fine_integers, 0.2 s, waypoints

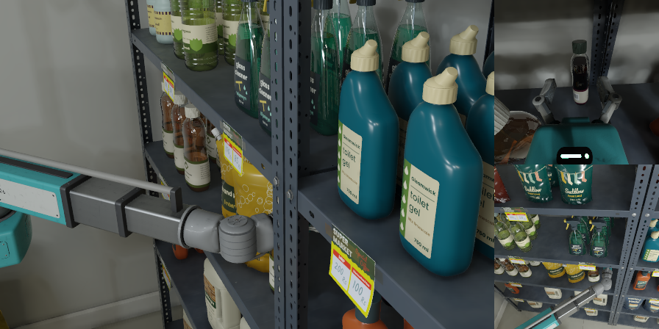R 701 -541 245, 100 -1 2, -1 -100 0, 62. Camera 195 -1419 828, 32 85 -42, 93 -37 -3
70150,-54129,24508,21939,-141,22336,6180

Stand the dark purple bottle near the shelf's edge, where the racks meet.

74975,-54573,24586,21974,142,22567,6181
